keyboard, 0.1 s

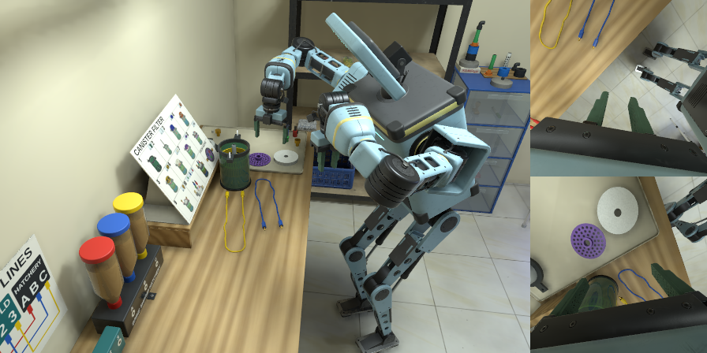R 23 810 1428, -1 100 0, 90 1 -43, 110. L 193 700 1057, 0 100 1, 91 0 41, 36. Base. Camera 977, 0 57 82, 100 0 0

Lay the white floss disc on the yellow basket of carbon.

R> d9 f14 w14
